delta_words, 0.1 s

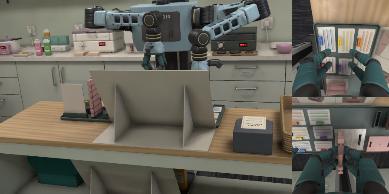R 11 377 1542, -3 100 1, -95 -3 30, 5, tips 19 -10 130, 19 11 131, -19 11 131, -19 -10 130. L 192 454 1471, 0 100 0, -29 0 -96, 43, tips 19 29 131, 19 -30 131, -19 -29 131, -19 30 131. Base. Camera 555, -2 30 95, 100 7 0

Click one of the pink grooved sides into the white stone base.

R down 9 tipaway 0 close 5t500528482i500458466m500460466r500539467 L open 1t500500500i500500500r500500500 B500500500
